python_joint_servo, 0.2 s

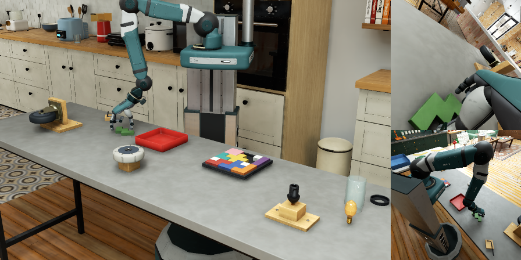R joints 74 68 125 -50 -4, 182 -380 878, -4 -1 -100, 33 -94 0, 48, tips 15 4 124, 15 90 126, 6 43 74. Torso joints 864. Base. Camera 2084 397 1561, -92 -20 -33, -21 98 -1
arm.servo_j([1.292, 1.183, 2.182, -0.868, -0.076])
arm.gripper.move(0.048)
arm.move_thumb(0.015, 0.004, 0.124)
arm.move_index(0.015, 0.090, 0.126)
arm.move_middle(0.006, 0.043, 0.074)
torso.move(0.864)
base.move(0.000, 0.000, 0.000)

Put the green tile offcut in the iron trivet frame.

arm.servo_j([1.292, 1.206, 2.165, -0.875, -0.077])
arm.gripper.move(0.032)
arm.move_thumb(0.015, 0.016, 0.124)
arm.move_index(0.015, 0.079, 0.126)
arm.move_middle(0.006, 0.044, 0.074)
